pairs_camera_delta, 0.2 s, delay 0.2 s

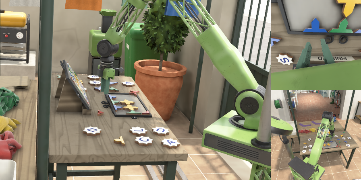R -161 15 2166, -9 95 28, 47 29 -83, 30. Base. Camera 699, 9 -95 -29

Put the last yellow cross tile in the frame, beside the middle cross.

position x=-49 y=-28 z=+79 rotation rx=+1.3 ry=-9.1 rz=-2.3
